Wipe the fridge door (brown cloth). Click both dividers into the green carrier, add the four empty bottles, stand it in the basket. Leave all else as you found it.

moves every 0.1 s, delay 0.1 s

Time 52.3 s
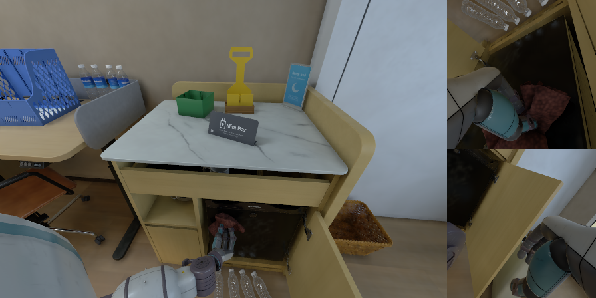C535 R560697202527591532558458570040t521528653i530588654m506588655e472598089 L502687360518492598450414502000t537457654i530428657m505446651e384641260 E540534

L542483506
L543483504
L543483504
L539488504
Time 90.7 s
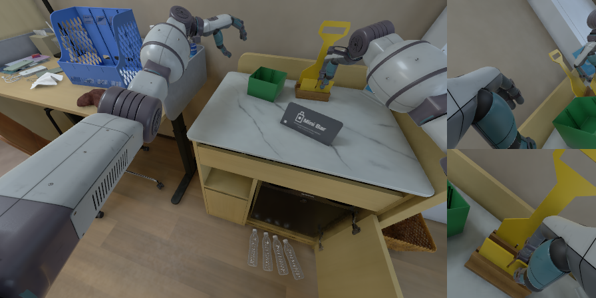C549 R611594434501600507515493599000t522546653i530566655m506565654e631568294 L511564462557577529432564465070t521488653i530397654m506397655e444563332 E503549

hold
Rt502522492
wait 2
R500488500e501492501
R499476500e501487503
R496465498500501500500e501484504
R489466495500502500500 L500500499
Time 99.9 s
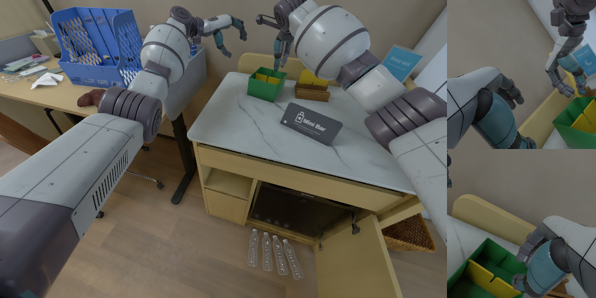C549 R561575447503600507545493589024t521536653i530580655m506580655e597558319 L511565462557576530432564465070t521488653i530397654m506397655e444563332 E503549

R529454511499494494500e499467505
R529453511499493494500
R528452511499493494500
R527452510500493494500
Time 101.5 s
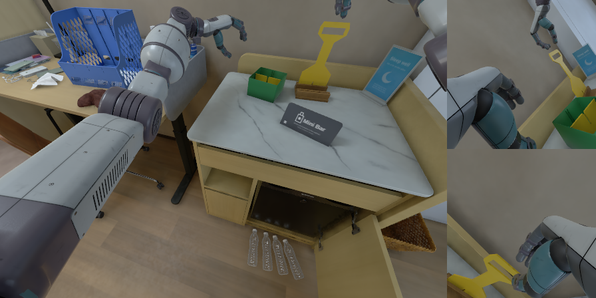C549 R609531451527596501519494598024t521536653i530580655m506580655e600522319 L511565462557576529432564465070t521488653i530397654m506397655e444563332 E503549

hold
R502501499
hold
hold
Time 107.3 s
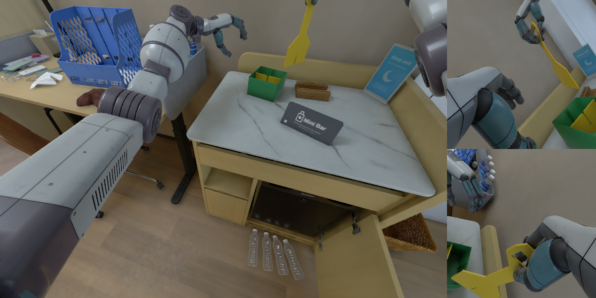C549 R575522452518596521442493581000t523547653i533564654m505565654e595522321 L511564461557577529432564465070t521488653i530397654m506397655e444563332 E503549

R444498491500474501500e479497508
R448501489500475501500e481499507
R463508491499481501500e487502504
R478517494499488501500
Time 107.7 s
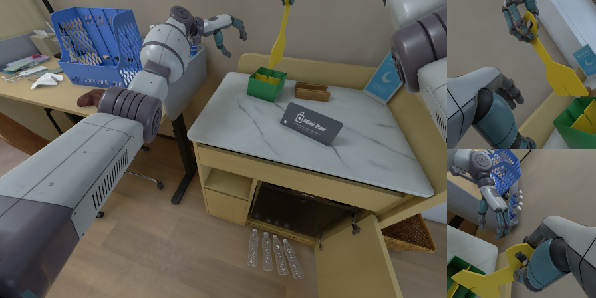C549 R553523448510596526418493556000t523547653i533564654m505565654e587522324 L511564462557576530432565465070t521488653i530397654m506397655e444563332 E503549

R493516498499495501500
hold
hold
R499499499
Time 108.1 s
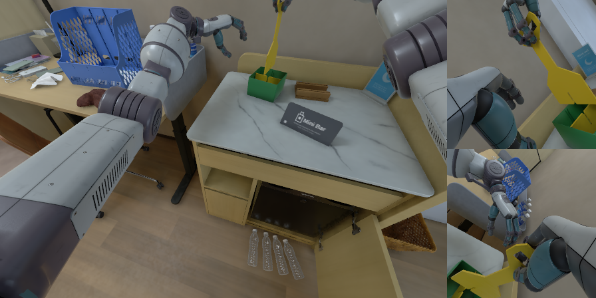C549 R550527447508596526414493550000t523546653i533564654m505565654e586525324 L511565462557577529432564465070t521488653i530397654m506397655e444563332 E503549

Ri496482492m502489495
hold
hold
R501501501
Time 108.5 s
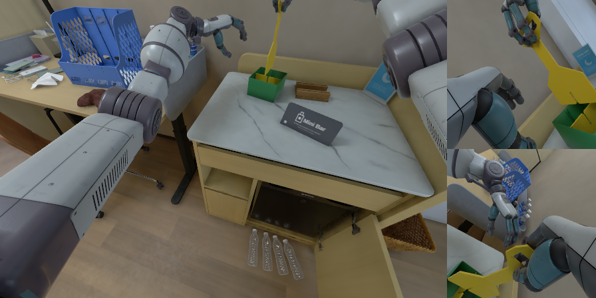C549 R550527447507596526414493550000t523546653i535563654m507566655e586525325 L511565462557576529432564465070t521488653i530397654m506397655e444563332 E503549

Rt502528488i494483491m499489494
hold
R499500500
hold
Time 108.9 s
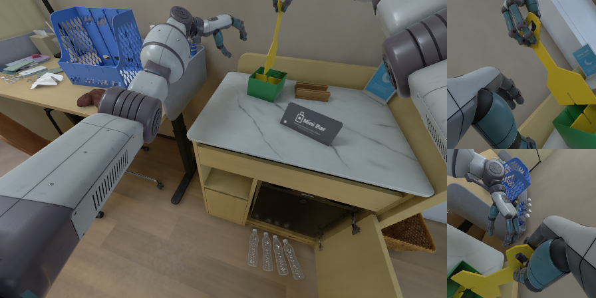C549 R550527447507596526414493550000t522546653i531564654m505565654e585525325 L511565462557577529432564465070t521488653i530397654m506397655e444563332 E503549

Ri498483492m502489495
R500502499500501500500
R500505498500502499500
R501509497501504499500
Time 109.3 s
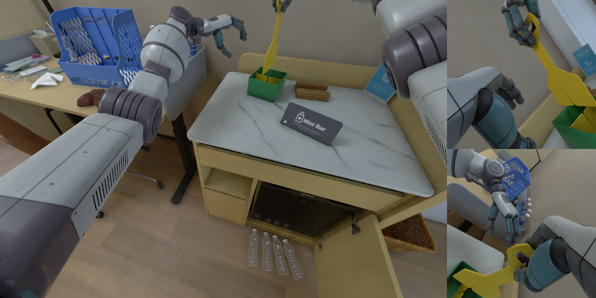C549 R550528447508596525414493551000t522546653i529564654m507564654e586525325 L511565462557577529432564465070t521488653i530397654m506397655e444563332 E503549

R501509497501504499500m500491495
R500508497501503500500
hold
hold
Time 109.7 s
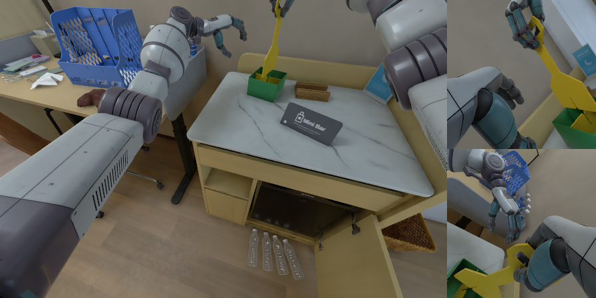C549 R550531446510596526417493555000t522546653i529565654m506564654e589531324 L511565462557577529432564465070t521488653i530397654m506397655e444563332 E503549

hold
hold
hold
hold
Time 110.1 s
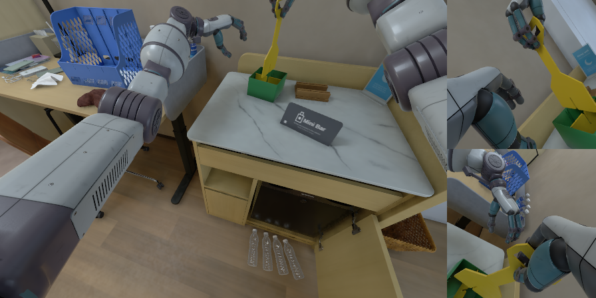C549 R550531446510596526417493555000t522546653i529565654m506564654e590531324 L511565462557576529432564465070t521488653i530397654m506397655e444563332 E503549

hold
R500499499
hold
hold
hold
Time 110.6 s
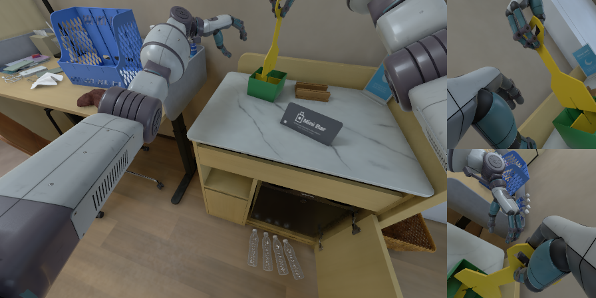C549 R550531446510596526417493555000t522546653i529565654m506564654e590531324 L511565462557577529432564465070t521488653i530397654m506397655e444563332 E503549

R500500500499498500500
R500500499498496499500
R500500499498494499500
R500500499498494499500
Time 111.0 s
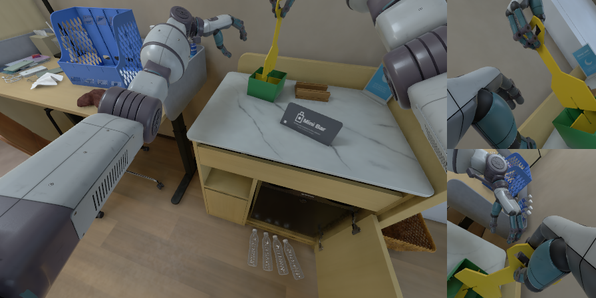C549 R550531446510596525415495552000t522546653i529565654m506564654e589530324 L511565462557577529432564465070t521488653i530397654m506397655e444563332 E503549

hold
hold
hold
hold
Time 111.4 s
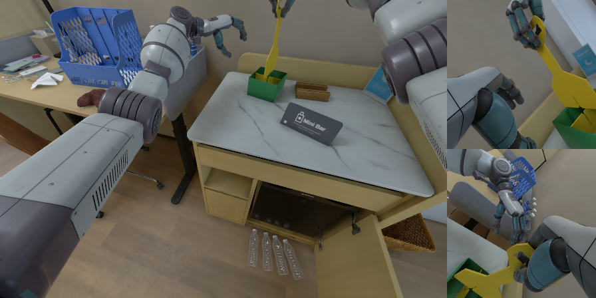C549 R550531446509597524413496548000t522546653i529565654m506564654e587528325 L511565462557577529432564465070t521488653i530397654m506397655e444563332 E503549

R500505500
R500509501500500501500
R501513501
R501512501
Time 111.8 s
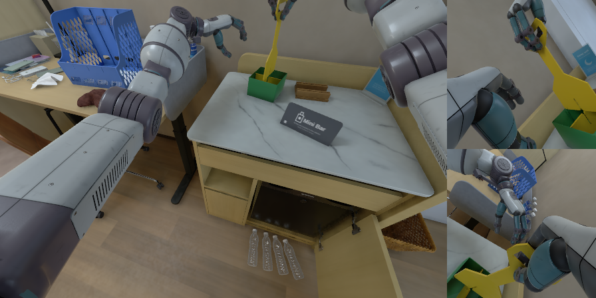C549 R550534446508597524413495549000t522546653i529565654m506564654e587530325 L511565462557576529432564465070t521488653i530397654m506397655e444563332 E503549

R500508500
hold
hold
hold
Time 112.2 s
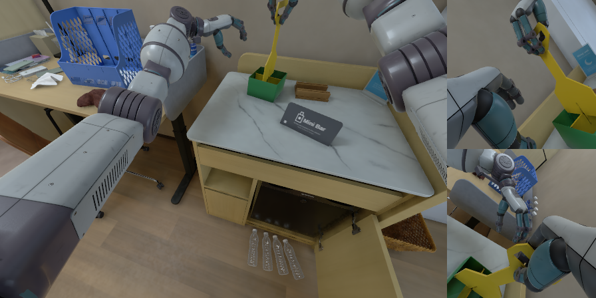C549 R550536446508597524413495548000t522546653i529565654m506564654e588532324 L511565462557577529432564465070t521488653i530397654m506397655e444563332 E503549

hold
R500513500
R500527500
R501537500
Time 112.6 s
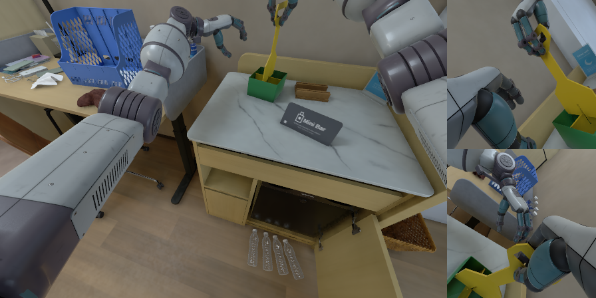C549 R550539446508597524413495548000t522546653i529565654m506564654e589533325 L511565462557576530432564465070t521488653i530397654m506397655e444563332 E503549

R501534501
R500527500501499500500
R499520499
R500513499500500500500
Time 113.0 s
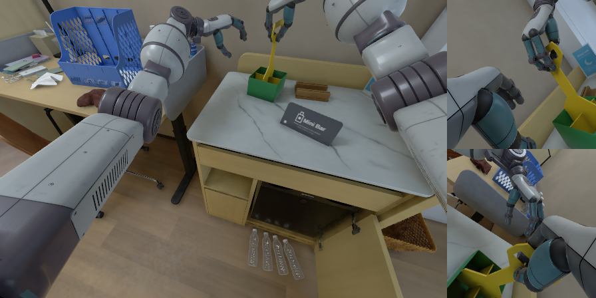C549 R550552446508596525412495548000t522546653i529565654m506564654e591543323 L511565462557577529432564465070t521488653i530397654m506397655e444563332 E503549

R500510500
R500508500
R500511500
R501514501e504505498
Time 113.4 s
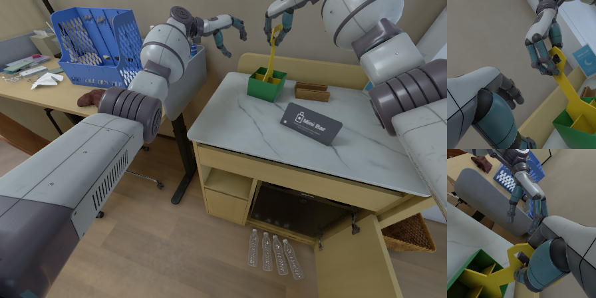C549 R550555446508596525412495548000t522547652i529565654m506564654e592546323 L511564462557576530432564465070t521488653i530397654m506397655e444563333 E503549

R501516502
hold
hold
R501515502
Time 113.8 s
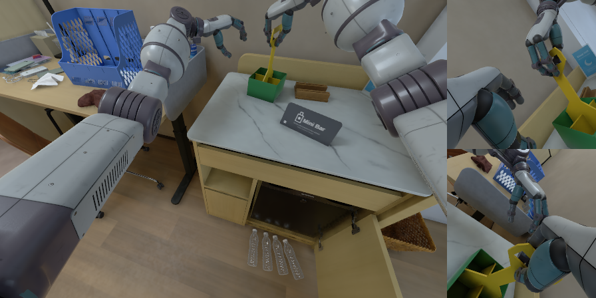C549 R550555446508596526413494548000t521547652i529565654m506565654e593546323 L511564462557576530432564465070t521488653i530397654m506397655e444563333 E503549

R501515502
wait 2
R501511502
R501506502
R501502502
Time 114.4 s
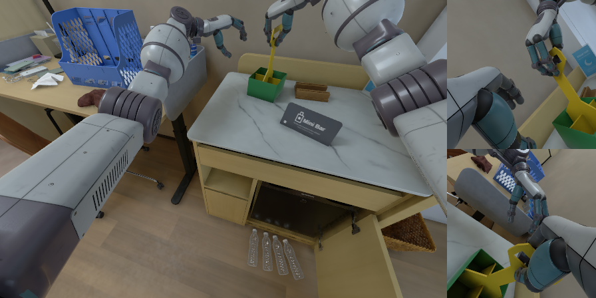C549 R550555446508596525413495548000t521547652i529565654m506565654e593546323 L511564462557576530432564465070t521488653i530397654m506397655e444563333 E503549

R500498502
R500492501
R499486498
R495485489
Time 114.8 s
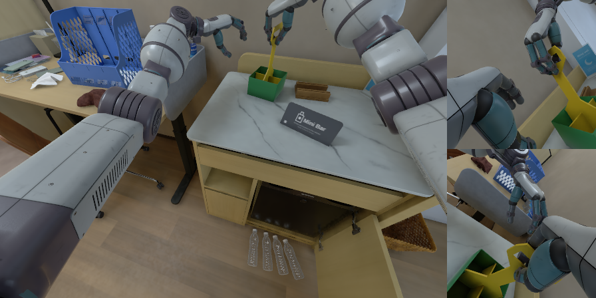C549 R550553446508597524413495548000t521546652i529565654m506565654e592545322 L511565462557577529432564465070t521488653i530397654m506397655e444563332 E503549

R491490478500499500500
R488496468500499500500
R486498464
R483500459e525520486
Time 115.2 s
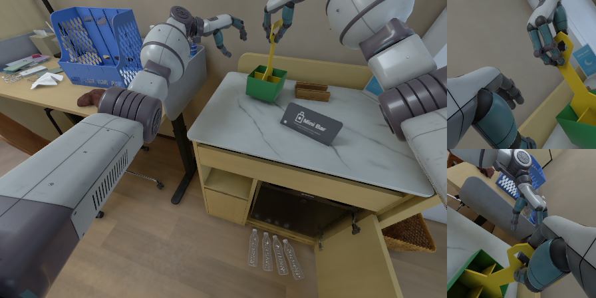C549 R546550437508596525412495548000t521547652i529565654m506565654e597548320 L511564462557576529432564465070t521488653i530397654m506397655e444563332 E503549

R481499456499499500500e523517486
R481499454e522516486
R481499454499498501500e519515487
R480500454
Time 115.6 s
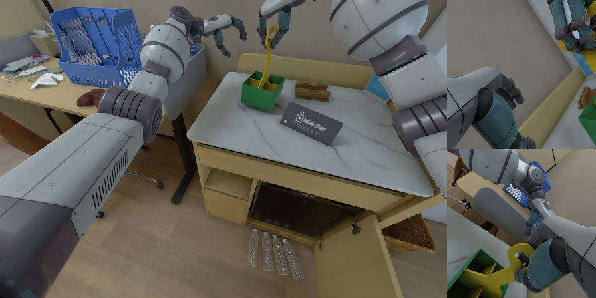C549 R539550419509596526412495547000t521547652i529565654m506565654e607555315 L511564462557576529432564465070t521488653i530397654m506397655e444563332 E503549

R479499455
R480500455
R480499455499499500500
R482499457
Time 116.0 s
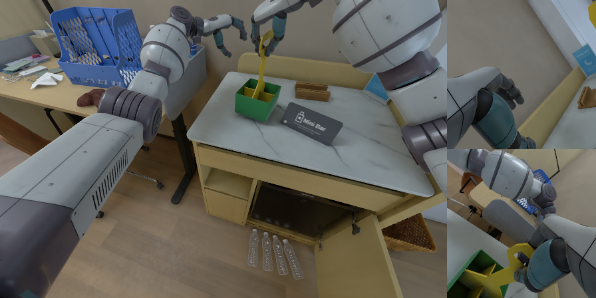C549 R531550401508596526411495546000t521547652i529565654m506565654e613561310 L511564462557577529432564465070t521488653i530397654m506397655e444563332 E503549

R485499460
R488500464
R490500467t503527489i500483492
R491500470
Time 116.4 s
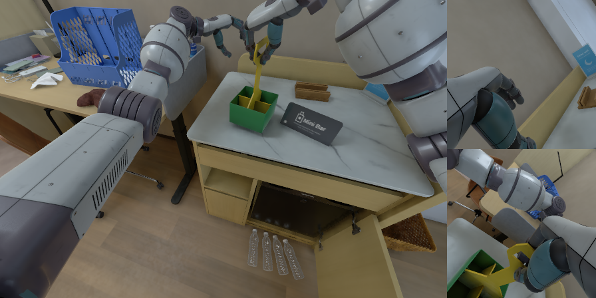C549 R525550386508596526411495546000t521547652i529565654m506565654e617564307 L511564462557576529432564465070t521488653i530397654m506397655e444563332 E503549

R491499472e507500495
R492500475499499500500
R494501477
R495503481
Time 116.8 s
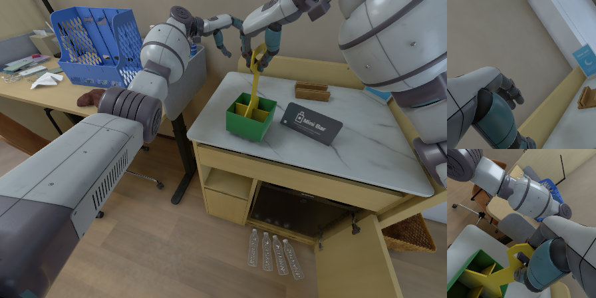C549 R522551375508596526411495545000t521547652i530565654m506565654e620565304 L511564462557576529432564465070t521488653i530397654m506397655e444563332 E503549

R496505485
R498504492499500500500
hold
hold
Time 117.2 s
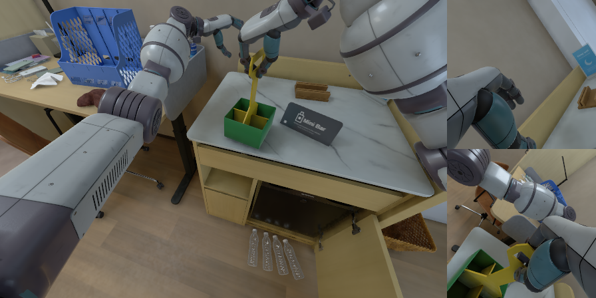C549 R521552370508596525411495545000t521547652i530565654m506565654e621567303 L511564462557577529432564465070t521488653i530397654m506397655e444563332 E503549

hold
hold
hold
hold
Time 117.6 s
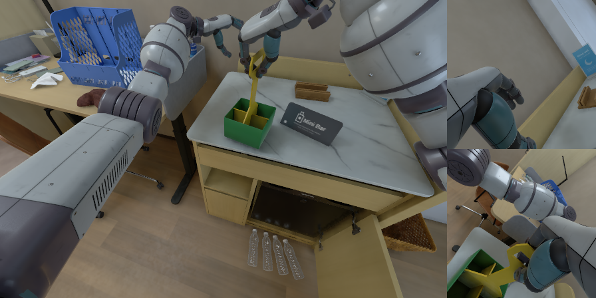C549 R521552370508597525411495545000t521547652i530565654m506565654e621567303 L511564462557577529432564465070t521488653i530397654m506397655e444563332 E503549

hold
R500502500
R500505499
R500506499
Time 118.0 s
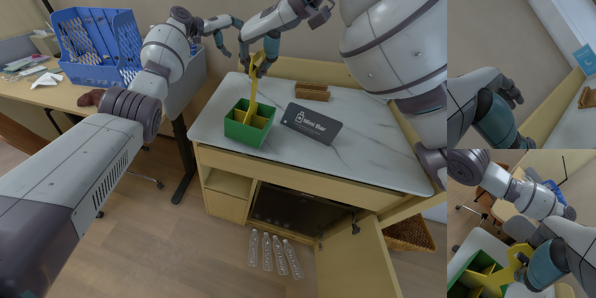C549 R521553370508597525411495545000t521547652i530565654m506565654e621567303 L511564462557577529432564465070t521488653i530397654m506397655e444563332 E503549

R500505500
R500503500
hold
hold
